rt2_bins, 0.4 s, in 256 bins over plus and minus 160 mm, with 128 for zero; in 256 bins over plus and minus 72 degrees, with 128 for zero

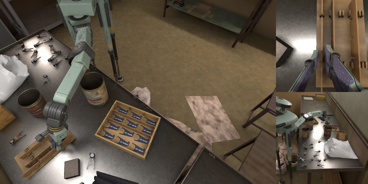R 997 -35 43, 29 -28 -91, -69 -72 0, 15. Base. Camera 1240 362 840, -57 1 -82, 3 100 -1

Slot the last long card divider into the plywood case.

0 128 128 128 128 128 128 255 128 128 128
